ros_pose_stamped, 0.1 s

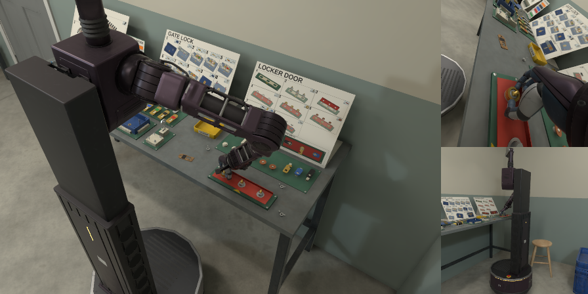R 294 -229 821, -1 0 -100, 53 85 0, 14, tips 13 21 91, 14 57 91, 5 37 53, -8 33 48, -18 34 43. Base. Camera -446 -742 1803, 59 43 -68, 59 -81 0
pose: {position: {x: 0.2937, y: -0.2291, z: 0.8214}, orientation: {x: -0.277, y: -0.961, z: -0.002, w: 0.003}}
gripper: {position: 0.0136}
thumb: {thumb_x: 0.0132, thumb_y: 0.0210, thumb_z: 0.0905}
index: {index_x: 0.0144, index_y: 0.0569, index_z: 0.0915}
middle: {middle_x: 0.0052, middle_y: 0.0374, middle_z: 0.0532}
ring: {ring_x: -0.0080, ring_y: 0.0334, ring_z: 0.0485}
little: {little_x: -0.0179, little_y: 0.0338, little_z: 0.0435}
base: {forward: 0.0000, left: 0.0000, turn_left: 0.000}

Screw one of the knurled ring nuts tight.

pose: {position: {x: 0.2920, y: -0.2288, z: 0.8220}, orientation: {x: -0.532, y: -0.847, z: -0.003, w: 0.003}}
gripper: {position: 0.0000}
thumb: {thumb_x: 0.0150, thumb_y: 0.0272, thumb_z: 0.0882}
index: {index_x: 0.0154, index_y: 0.0509, index_z: 0.0892}
middle: {middle_x: 0.0052, middle_y: 0.0370, middle_z: 0.0536}
ring: {ring_x: -0.0080, ring_y: 0.0344, ring_z: 0.0476}
little: {little_x: -0.0176, little_y: 0.0340, little_z: 0.0432}
base: {forward: -0.0001, left: 0.0000, turn_left: 0.000}
